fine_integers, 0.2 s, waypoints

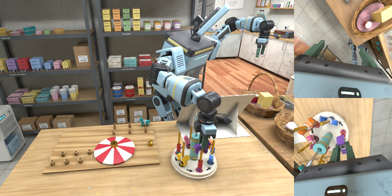R 522 -595 182, -1 0 -100, 75 -66 0, 18. L 422 418 380, 0 0 -100, 0 -100 0, 110. Base. Camera 808 -1224 727, -63 64 -44, 72 69 -2
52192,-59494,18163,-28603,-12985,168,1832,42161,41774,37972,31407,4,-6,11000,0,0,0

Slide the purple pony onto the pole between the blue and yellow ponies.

52291,-59483,17463,-28601,-12986,163,0,42163,41780,37970,31408,5,-8,11000,3,3,0
